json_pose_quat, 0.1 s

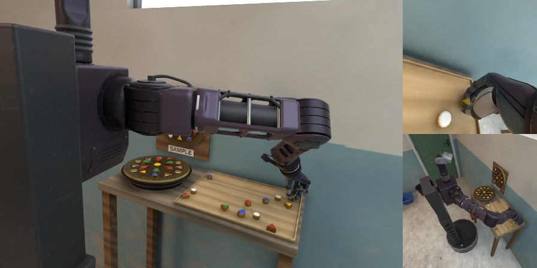R 491 -476 21, 0 0 -100, 78 -63 0, 11, tips 12 28 104, 20 51 106, 5 53 105, -8 33 54, -18 33 49. Base. Camera -351 -411 422, 92 31 -25, 33 -94 7
{"arm": {"position": [0.491, -0.476, 0.021], "rotation": [0.002, -0.902, -0.431, 0.000], "gripper": 0.011, "thumb": [0.012, 0.028, 0.104], "index": [0.020, 0.051, 0.106], "middle": [0.005, 0.053, 0.105], "ring": [-0.008, 0.033, 0.054], "little": [-0.018, 0.033, 0.049]}, "base": [0.000, 0.000, 0.000]}

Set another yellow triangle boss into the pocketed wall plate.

{"arm": {"position": [0.491, -0.469, 0.039], "rotation": [0.002, -0.900, -0.435, 0.000], "gripper": 0.000, "thumb": [0.013, 0.034, 0.103], "index": [0.019, 0.047, 0.105], "middle": [0.005, 0.049, 0.105], "ring": [-0.008, 0.033, 0.052], "little": [-0.017, 0.033, 0.048]}}
